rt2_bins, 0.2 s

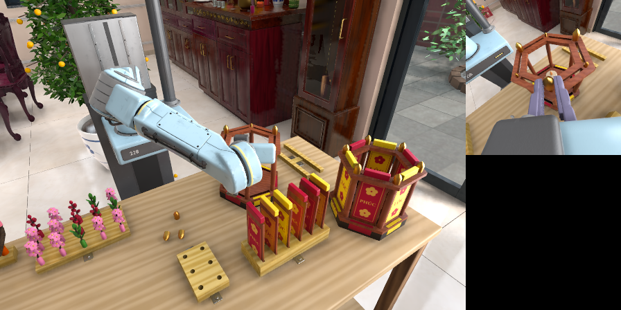R 582 172 221, -76 54 -36, 57 82 0, 15. Camera 1103 -141 615, -72 39 -57, 50 87 -4

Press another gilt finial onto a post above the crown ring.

0 128 128 125 130 131 127 255
